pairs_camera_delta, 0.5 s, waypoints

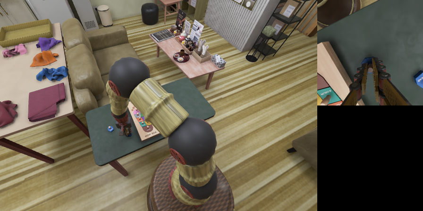R -210 187 998, 0 57 83, -100 4 -3, 10. Base. Camera 966, 0 -56 -83

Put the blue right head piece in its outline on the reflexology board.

position x=+17 y=-85 z=-10 rotation rx=+0.3 ry=-17.0 rz=-24.7 grip=-3 | base forward=+0 left=+0 turn_left=+0.0
